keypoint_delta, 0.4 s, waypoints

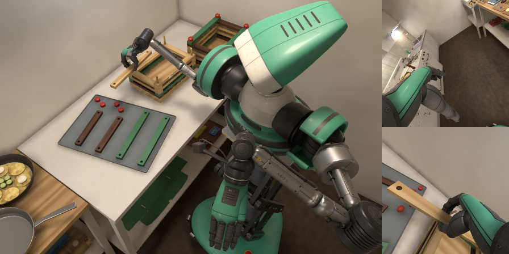R -314 1039 1235, 1 100 0, -87 1 50, 25, tips 15 27 124, 23 67 125, 7 67 125, -10 43 56, -22 42 51. L 55 793 341, 1 100 -1, 33 0 94, 96, tips 15 12 123, 21 -106 124, 4 -106 125, -13 -107 122, -28 -104 102. Base. Camera 1244, -2 77 63, 100 3 0

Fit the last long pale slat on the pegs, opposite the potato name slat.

R519499608484500508513499496t502519494i499489497m499491497r500500500l501499501 L500500499501500501500500502 B500500500
